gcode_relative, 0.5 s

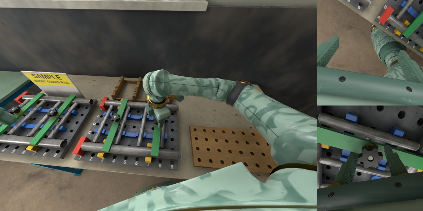R 388 -82 108, -1 1 -100, -98 -18 1, 52. L 348 332 326, 0 -1 -100, 0 -100 1, 110. Base. Head -15 51. Camera 141 -20 525, 61 -16 -77, -26 -97 0

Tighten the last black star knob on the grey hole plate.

T1 G91 G1 X0.0 Y0.3 Z0.0 A0.1 B0.2 C-1.9 S25.2
